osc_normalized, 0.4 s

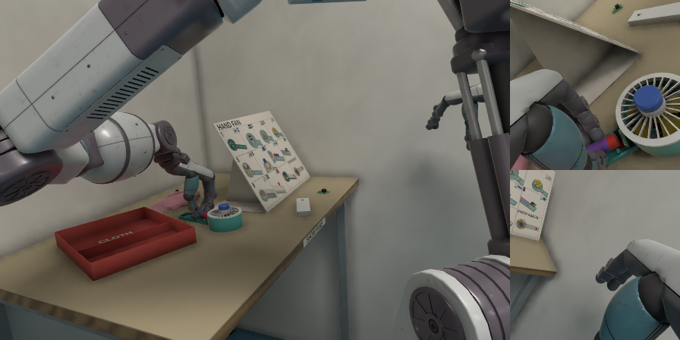R 512 -396 180, 34 5 -94, 93 15 34, 119, tips 21 -14 152, 30 130 154, 6 130 154. L 613 331 31, 6 4 -100, -65 76 -1, 11, tips 22 -44 152, 30 -75 153, 6 -76 154. Base. Camera -432 378 358, 96 -20 -21, -22 -97 -8

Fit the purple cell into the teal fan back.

[0.000, 0.000, 0.000, 0.000, 0.000, 0.000, -1.00, 0.000, 0.000, 0.000, 0.000, 0.000, 0.000, 0.000, 0.000, 0.000, -0.015, -0.013, -0.006, 0.000, 0.000, 0.000, 1.00, 0.000, 0.000, 0.000, 0.000, 0.000, 0.000, 0.000, 0.000, 0.000, 0.000, 0.000, 0.000]
